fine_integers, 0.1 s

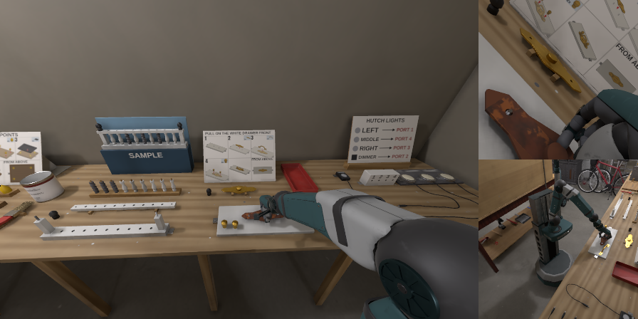R 512 179 882, 5 2 -100, 94 34 5, 10, tips 17 29 107, 18 64 108, 6 43 64. Base. Head 12 31. Camera 28 191 1451, 84 17 -52, 20 -98 0
51178,17911,88209,17900,25456,661,1016,1709,2864,10680,1752,6424,10798,640,4335,6444,0,0,0,2015,5434

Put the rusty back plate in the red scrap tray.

51080,17903,89329,17897,25459,669,0,1823,4015,10157,1975,5165,10195,639,4383,6331,9,-1,-3,2008,5453
